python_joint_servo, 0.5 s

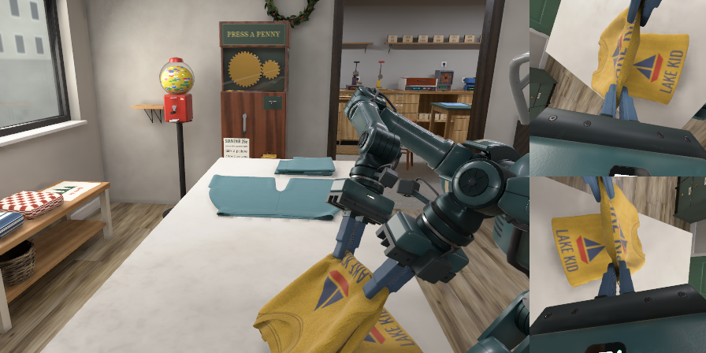R joints 127 36 -111 115 -86 53 -14, 468 -50 979, 45 34 -83, 88 -1 47, 7. L joints 116 42 -98 116 -90 63 -18, 473 72 981, 45 -34 -83, -88 1 -48, 7. Torso joints 267. Base. Camera 754 526 1296, -23 -93 -27, -97 24 0
right.servo_j([2.211, 0.632, -1.937, 2.014, -1.495, 0.932, -0.241])
right.gripper.move(0.007)
left.servo_j([2.016, 0.736, -1.716, 2.019, -1.579, 1.091, -0.316])
left.gripper.move(0.007)
torso.move(0.267)
base.move(0.000, 0.000, 0.000)

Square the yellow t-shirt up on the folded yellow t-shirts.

right.servo_j([2.178, 0.664, -1.980, 2.166, -1.658, 0.880, -0.080])
right.gripper.move(0.004)
left.servo_j([1.967, 0.786, -1.752, 2.170, -1.709, 1.049, -0.196])
left.gripper.move(0.005)
